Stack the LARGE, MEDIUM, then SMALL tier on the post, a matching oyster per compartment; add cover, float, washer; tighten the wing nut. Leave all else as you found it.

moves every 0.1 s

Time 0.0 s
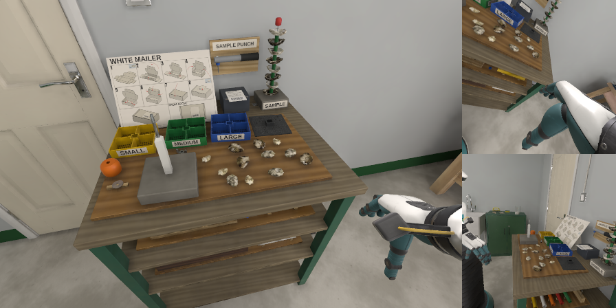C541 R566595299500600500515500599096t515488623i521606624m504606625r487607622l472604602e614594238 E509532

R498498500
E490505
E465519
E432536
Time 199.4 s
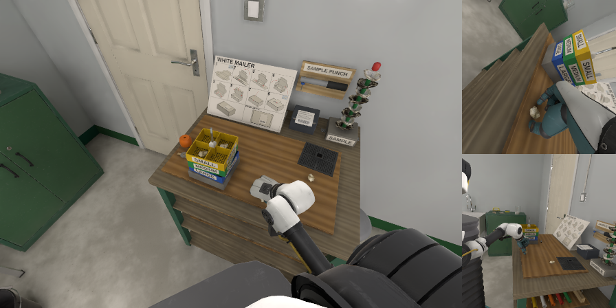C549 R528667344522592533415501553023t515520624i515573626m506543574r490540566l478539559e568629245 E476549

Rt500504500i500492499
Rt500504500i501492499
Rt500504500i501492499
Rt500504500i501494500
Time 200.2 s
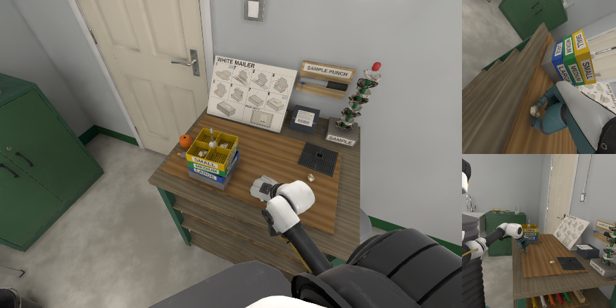C549 R528666345522592533415501553011t515528625i515564627m506543574r490540566l478539559e568629245 E476549

R500501500t500506498i501492497m500500497r500500497l501500498
Ri501492497
Rt501509498i502491498m500500497r500500497l501500497
R499494500m500500497r500500497
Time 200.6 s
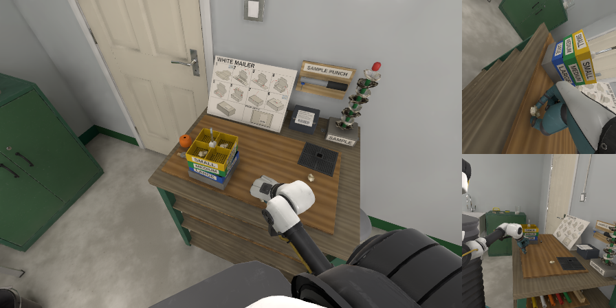C549 R529667344522592533415501553010t515528624i515562626m506543572r490540563l479539557e568629245 E476549

R499483501m500500497r500500497l500500498
R494468506500497500500
R488456513501491502500m500500497r500501498l500500498
R482450520502484504500
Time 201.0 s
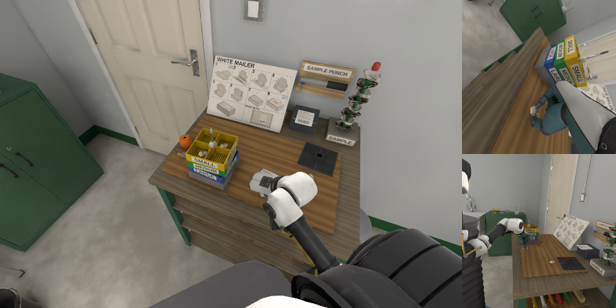C549 R527657346520592534413501549009t515528624i516562626m506544568r490540561l479540555e571628250 E476549

R479448524502476505500
R478449525501471505500i500491498m500501498r500501498l500501499
R477453525500469504500
R475457524500469502500
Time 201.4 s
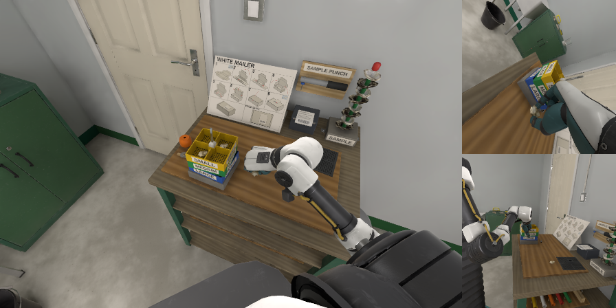C549 R518638355502592539402495517010t515528624i515562626m507544566r490541559l478540554e585618273 E476549

R471462523500469500500
R467467521500471498500
R463474519501474497500
R460484515501477496500
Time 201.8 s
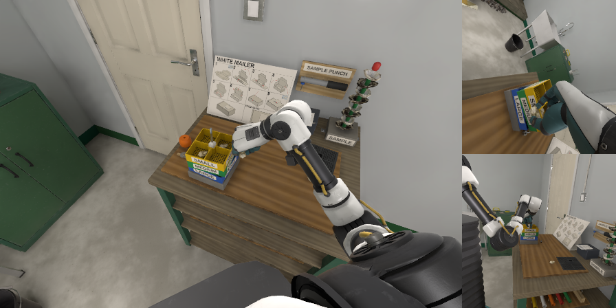C549 R507626364489592538402497479010t515528624i515562626m507545565r490541558l478541553e569619293 E476549

R458494512501481496500
R458502507501485497500
R463508504501492498500
R473508500501496499500
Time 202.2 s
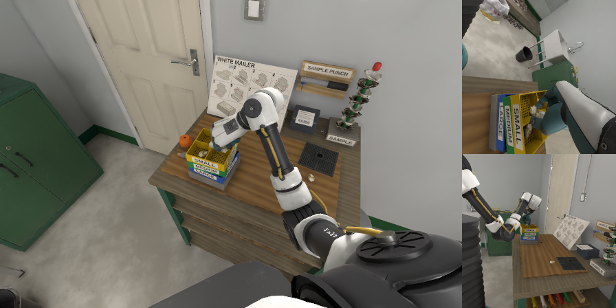C549 R492626367485592536409501459010t515528624i515562626m507545565r490541558l478541553e542621299 E476549

R486504499500499499500
hold
hold
hold
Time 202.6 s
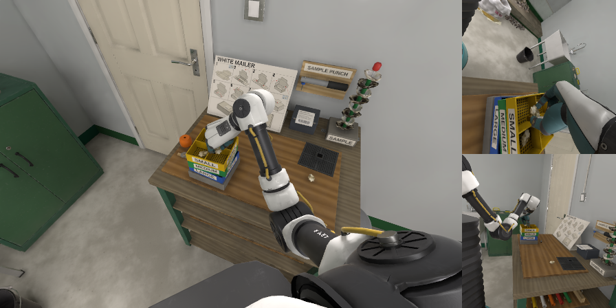C549 R488628367485592536409502458010t515528624i515562626m507545565r490541558l478541553e537621299 E476549

hold
hold
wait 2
R500498498
R501498497
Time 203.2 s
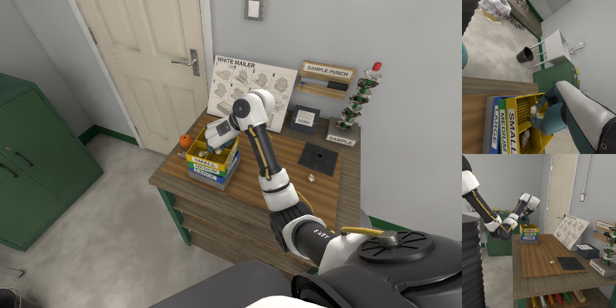C549 R488628367485592536409502458010t515528624i515562626m507545565r490541558l478541553e537621299 E476549

hold
hold
hold
R499504501
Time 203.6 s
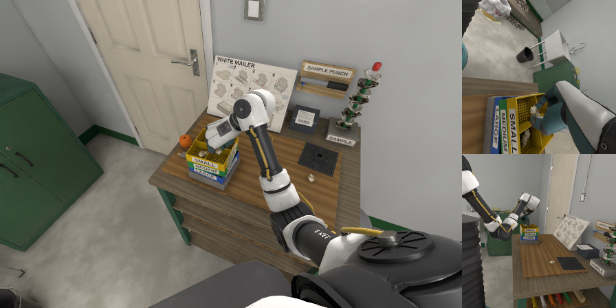C549 R488628367485592536409502458010t515528624i515562626m507545565r490541558l478541553e537622299 E476549

R500509503
R500513503
R500514502
R499515500
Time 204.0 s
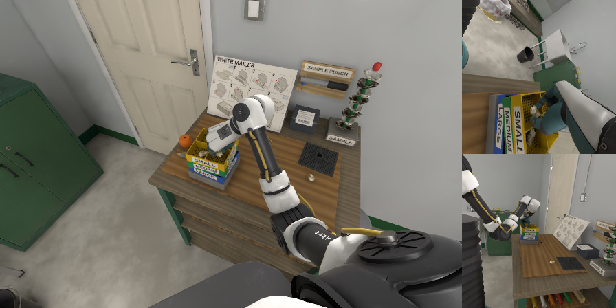C549 R489633368485592536409502458010t515528624i515562626m507545565r490541558l478541553e537622298 E476549

R499514500
R499512499
R500510499
R499506498t502507499r500501500l500500499
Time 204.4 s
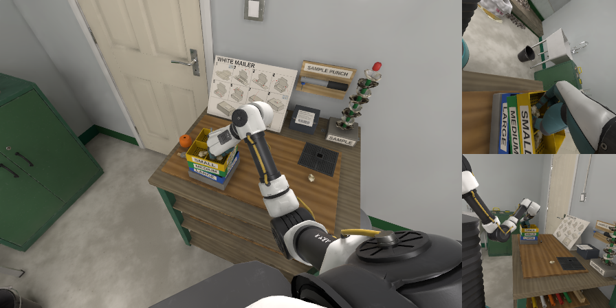C549 R489638369485592536409502458010t515528624i515562626m507545565r490541558l478541553e537623296 E476549

hold
hold
hold
Rt501504499i501496499
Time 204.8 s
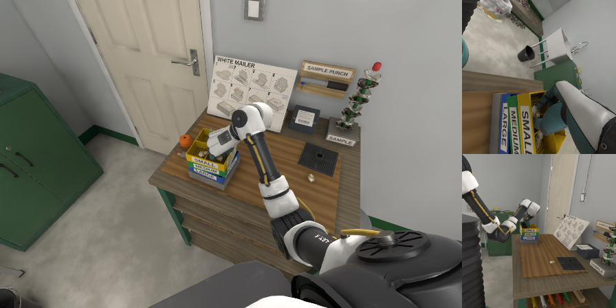C549 R488638369485592536409502458010t516528625i515561626m507545565r490542558l478541552e537624296 E476549

Rt499500500i500501500
Rt500498500i500502500
Rt500496500i499504500
Rt500491499i499512499m500500502r500499502l500500502
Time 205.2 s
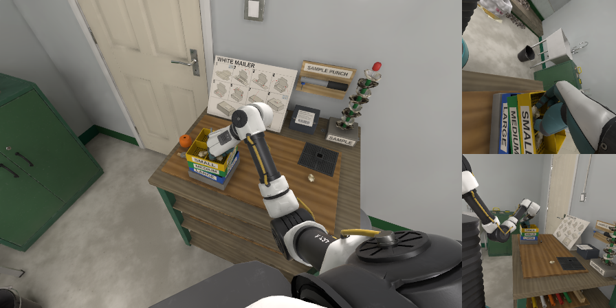C549 R488638369485592536409502458013t515525625i515563626m507545565r490542558l478540552e537624296 E476549

R500499499i500512499m500501503r500500503l501498503
Rt500491500i500511499m500499506r499501504l501499505
Rt501493500m500499505r499501503
Rt500492501m500500503r500500502l500500503
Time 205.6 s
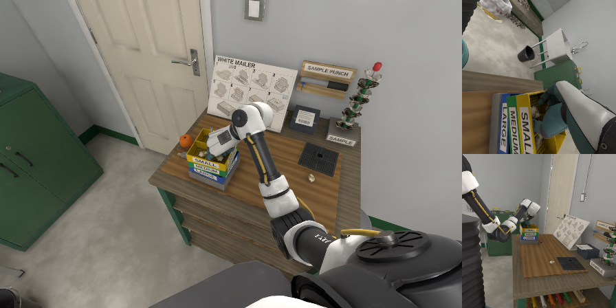C549 R488638369485592536409502458020t515523624i515572625m507544571r490543563l479539557e538623296 E476549

Rt500497500i500502500m500500504r500498504l500500503
Rt501503500i501499500m500500502r500498503l500500501
Rt501506500i501496500m500499498r500499499l500501498
Ri501495500l501500497
